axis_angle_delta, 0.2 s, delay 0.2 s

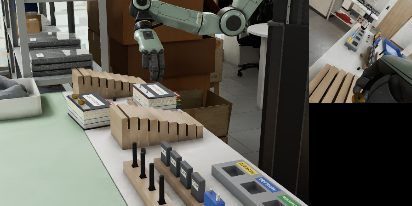R 470 -375 196, 1 2 -100, 72 69 2, 14, tips 20 40 148, 31 73 150, 8 73 149, -13 52 68. Base. Camera 1785 358 583, -83 -46 -31, -48 87 -1

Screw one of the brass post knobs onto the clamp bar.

position: -7.3 -6.3 -0.4; rotation: -0.21 0.26 -0.94 1.5; gripper: 0.0; thumb: 0.3 2.3 -0.8; index: -0.3 -1.4 -0.5; middle: -0.1 -1.2 -0.5; ring: 0.0 0.0 0.0
base: 0.0 0.0 0.0
